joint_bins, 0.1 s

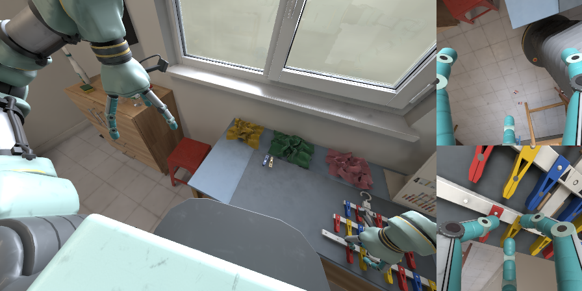R joints 79 80 -120 121 -142 77 -47, 287 -450 42, -3 -15 -99, -21 -97 16, 34, tips 0 -24 145, 22 13 146, -22 13 146. L joints 108 62 -72 124 -121 146 -79, 340 301 418, 0 0 -100, 0 -100 0, 142, tips 0 82 147, 71 -41 147, -71 -41 147. Torso joints 384. Base. Camera 97 25 675, 62 18 -76, 28 -96 0

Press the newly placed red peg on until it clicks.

131 123 132 131 131 135 130 27 128 130 127 126 127 127 129 127 127 128 129 128 128 128 128 127 255 128 128 128 128 128 128 128 128 128 128 128 128 128
